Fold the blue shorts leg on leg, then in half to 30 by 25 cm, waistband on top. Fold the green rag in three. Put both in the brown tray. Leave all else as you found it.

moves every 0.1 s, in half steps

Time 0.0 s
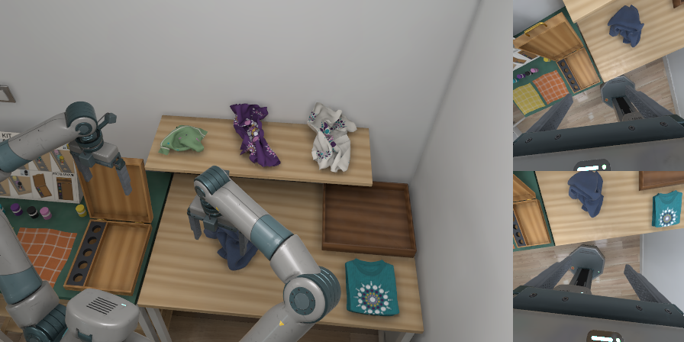C550 R473780422500600500593500462128e528729359 L389768465500600500592500462128e317729431

R499498498 L499498498
B500496503
B500486511
R502500495 L502498495 B500472521
L510496492 B500459531
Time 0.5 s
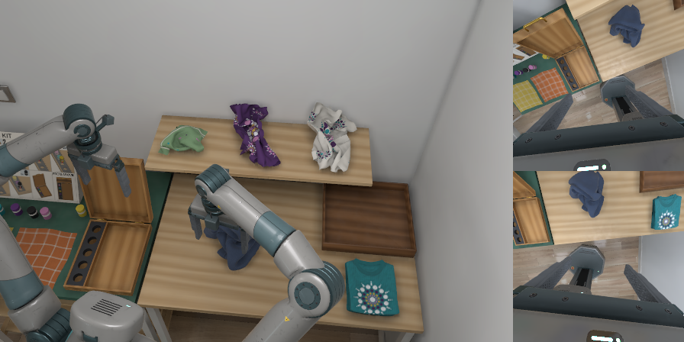C550 R475780422501600500594499466128e533729361 L389768462501600499594499466128e319729426

B500448539
B500441544
B501438546
B501440546
B501444543
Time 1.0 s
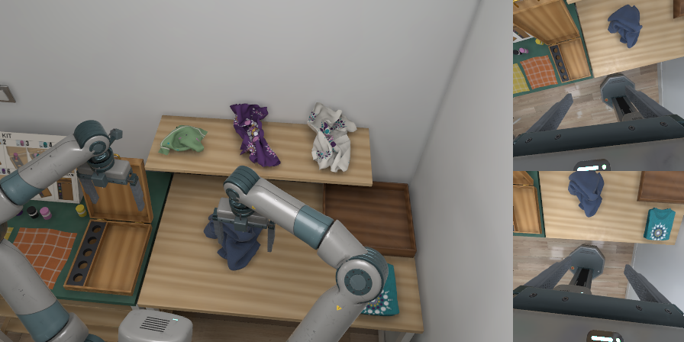C550 R492780422500600500598500482128e556729371 L401767447500600500598500482128e335729401

B501451537
B500461530
B500474520
B500488509
hold
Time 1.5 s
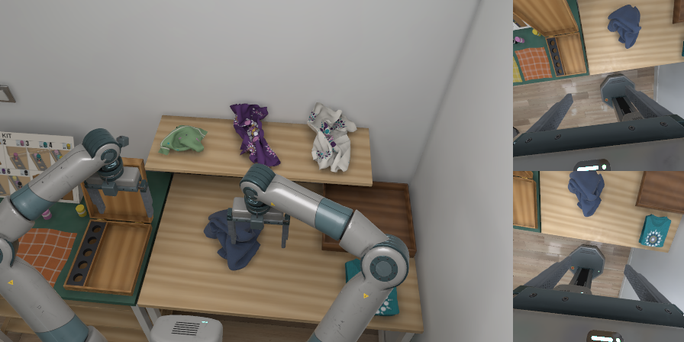C550 R500780423500600500600500490128e569729379 L407767441500600500599500490128e346729387

hold
R496498498
hold
hold
hold
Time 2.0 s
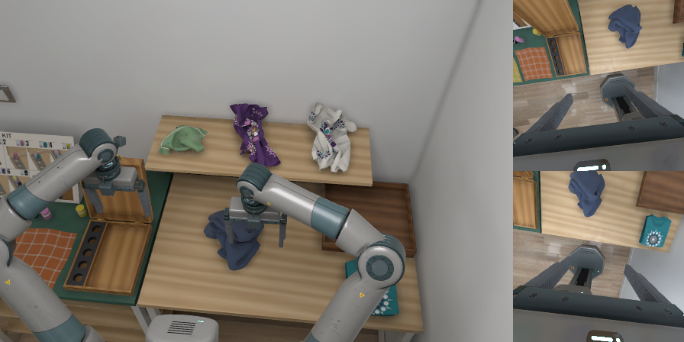C550 R498780423500600500599500490128e569729379 L405768441500600500599500490128e345729388

hold
hold
R495514507500502500497 L500514502502504498500e490516517
R490534517502504500500 L503532508504510498496e477534530
R483562532504508498494 L504560520506518495500e465546537
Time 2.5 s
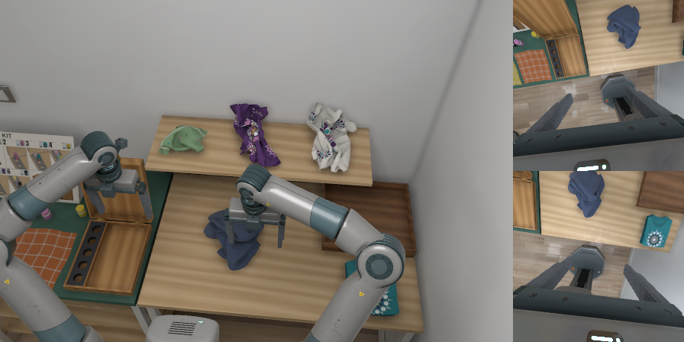C550 R497784425500600500599500489119e569729380 L406771442501600501599499486124e344731389

R476582544504512498488 L505578530507522493493
R473594551504514498500 L505590534509526491500
R471598553506514499493e473518551 L507594535509528489497
R471596553506514499500e469518551 L507596535509528489500
R471596551506514499494e465518552 L509596537509528491496
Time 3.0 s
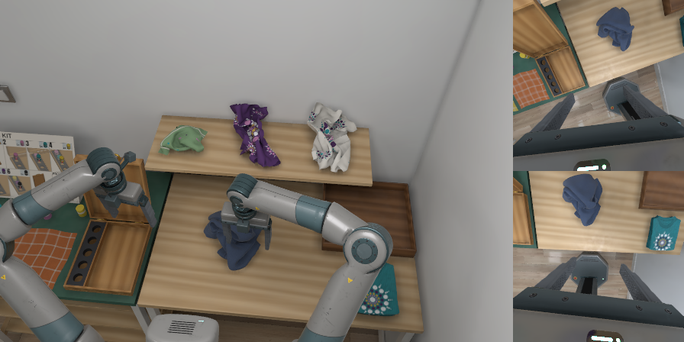C550 R491803436502600503598499479100e564732389 L407790450508600506594494468114e335742396

R471598551506514497500e461522556 L510596539511528491500
R469598553506514497493e457524558 L510596543511530491497
R469598553506514497500e455528558 L510596545511530489500
R469598553506514499494e453530559 L510596545511530489497
R469596551506514499500 L510596547511528489500
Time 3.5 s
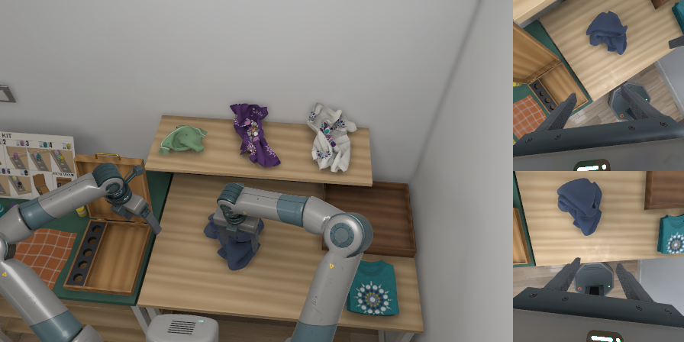C550 R485825448505600506595497468087e554737401 L408811460517598511585491447108e329754403

R469596551506514499493 L511596549511528491497e483558532
R469596551508514497500 L511598549511530491500e487558533
R469598551508514497493 L511598551511530491497e489560533
R469598551508516497500 L513598553511530491500e491564535
R467596551506516499494 L511598553511530489496e493566535
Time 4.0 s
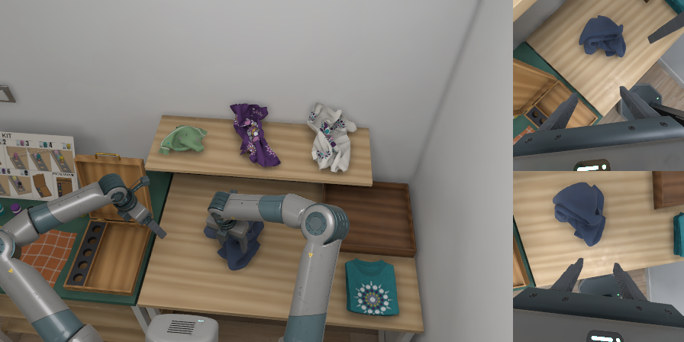C550 R477846459508599509591497458067e542745413 L411833471526596513570491429098e326767409

R467596551506514499500 L513598555513530489500e495566535
R467594551506514499493 L513598557513530489495e497568534
R466594549508512499500 L516596559515528489500e501566534
R468592547508512499494 L518594561515528487496
R466588547508512499500 L520592562515528487500
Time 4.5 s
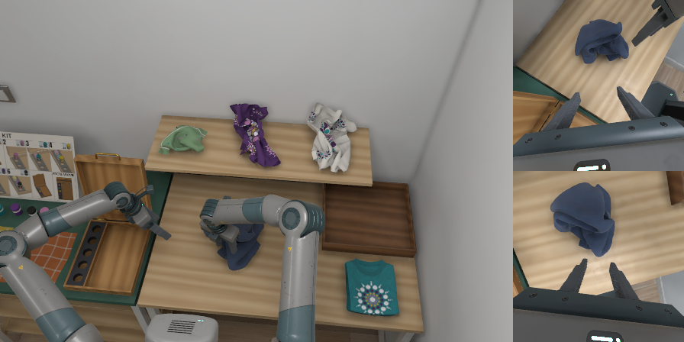C550 R470866471510599512586498449054e529756424 L413854484538592515552492415089e325781416

R468586547506512499494 L522590564515528487495
R466586545506512499500e452584545 L524590566517528486500
R468584543506512499496e458588542 L526586566517526486497
R471574539506510499500e459580534 L524580560515524489500
R475562532506508499500e458566526 L521566552513520491500
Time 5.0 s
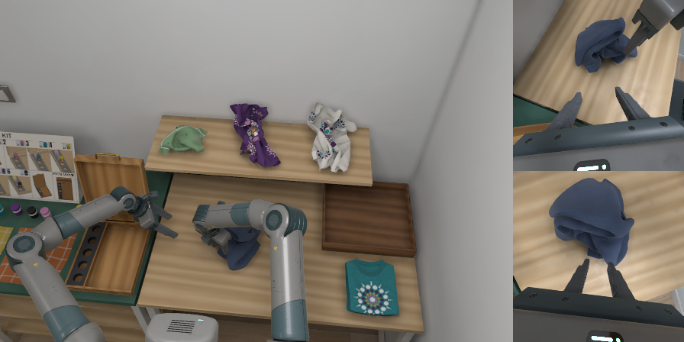C550 R463884480512598515581499442044e519772432 L418873498549586515534497406081e329796424

R482546524506506499500e470554519 L516550541509516493500
R485532515504504500500e481548516 L513534529507510493500
R493518509e493534511
R498508502502502500497 L507508505
R500500500502500500497 L504498500502500500500
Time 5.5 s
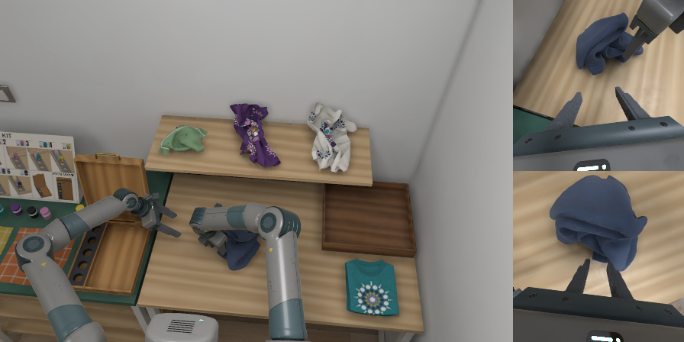C550 R460890483513598516580500439041e515780435 L420879503553584515528500404081e332803428

hold
hold
R502498498
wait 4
R504496496 L504494496
hold
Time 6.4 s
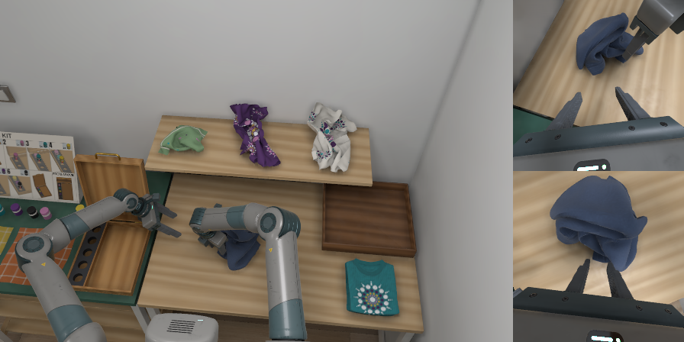C550 R460890483513598517580500440041e515779435 L420879503553584515528500404081e332803428

hold
hold
hold
R502504500
R502512502
R502524504
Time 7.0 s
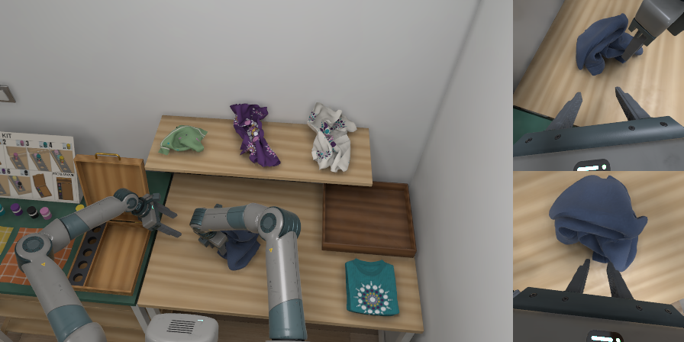C550 R461891484513598517580500440041e515780435 L420878503553584515528500404081e332803428

R501534508
R501538510e501550512
R501540510e507558513
R505540510e509558513
R505538510
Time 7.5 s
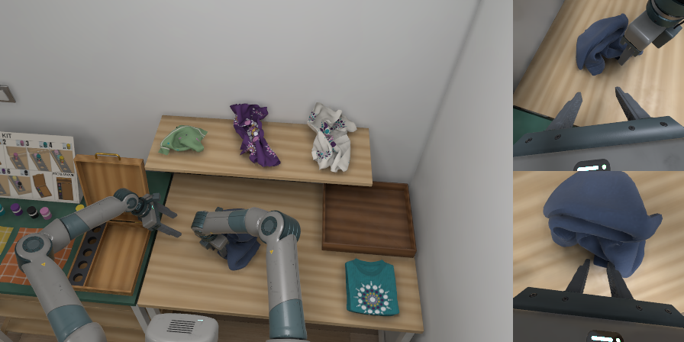C550 R461900486513598516580500440041e516789437 L420878503553584515528500404081e332803428

R505534510
R507530507
R507524505
R506518501
hold
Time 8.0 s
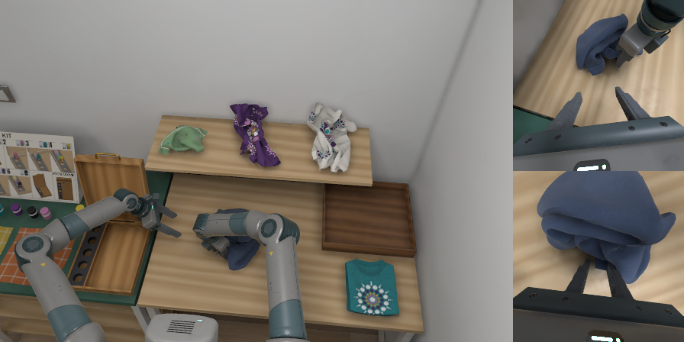C550 R461904487513598517580500440041e515794438 L420878503553584515528500404081e332803428

R504508500
hold
hold
hold
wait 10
R504506500500500502495
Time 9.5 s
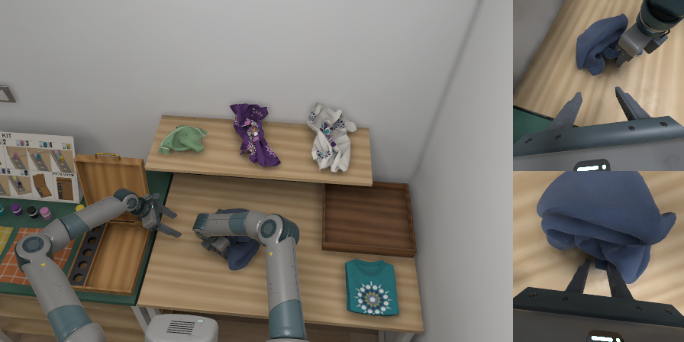C550 R461904488513598516580499440041e515794438 L420878503553584515528500404081e332803428

R504504500500500502488
hold
R500504500502500502490
R500504500502500502490
R500504498502500502493
